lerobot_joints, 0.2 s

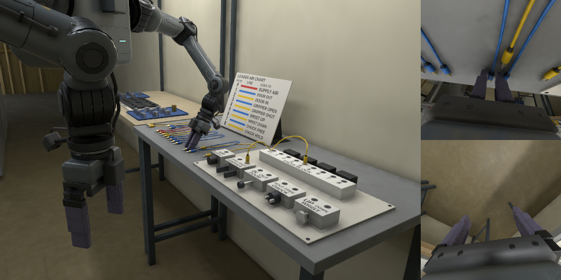R joints -35 97 9 136 -67 -15 136, 261 -383 157, 0 0 -100, 0 100 0, 94. L joints 59 82 -110 101 -57 12 -35, 173 437 17, -38 -33 -87, 66 -75 0, 22. Torso joints 575. Base. Camera 549 -805 456, -21 93 -30, 97 23 1
{"right_j1.pos": -35.1, "right_j2.pos": 97.2, "right_j3.pos": 8.6, "right_j4.pos": 136.1, "right_j5.pos": -66.7, "right_j6.pos": -14.6, "right_j7.pos": 135.9, "right_grip.pos": 100, "left_j1.pos": 59.1, "left_j2.pos": 81.5, "left_j3.pos": -109.8, "left_j4.pos": 100.8, "left_j5.pos": -57.4, "left_j6.pos": 12.2, "left_j7.pos": -34.6, "left_grip.pos": 23, "t1.pos": 574.8, "forward.pos": 0.0, "left.pos": 0.0, "turn_left.pos": 0.0}

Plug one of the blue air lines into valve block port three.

{"right_j1.pos": -34.8, "right_j2.pos": 97.0, "right_j3.pos": 8.5, "right_j4.pos": 136.1, "right_j5.pos": -67.0, "right_j6.pos": -14.6, "right_j7.pos": 135.8, "right_grip.pos": 100, "left_j1.pos": 58.9, "left_j2.pos": 81.2, "left_j3.pos": -109.9, "left_j4.pos": 100.6, "left_j5.pos": -57.3, "left_j6.pos": 12.2, "left_j7.pos": -34.9, "left_grip.pos": 0, "t1.pos": 574.4, "forward.pos": 0.0, "left.pos": 0.1, "turn_left.pos": 0.0}
